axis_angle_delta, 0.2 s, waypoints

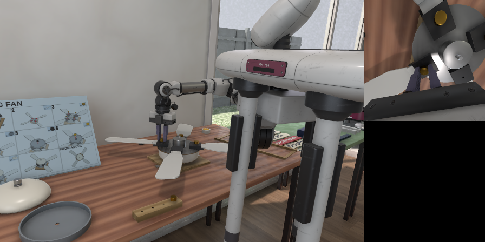R 574 247 105, 0 0 -100, -73 -68 0, 20. Base. Camera -510 637 490, 88 -39 -25, -40 -92 4

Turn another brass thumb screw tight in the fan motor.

position: 0.0 0.1 0.0; rotation: 0.00 0.00 -1.00 30.5; gripper: 1.1
base: 0.0 0.0 0.0
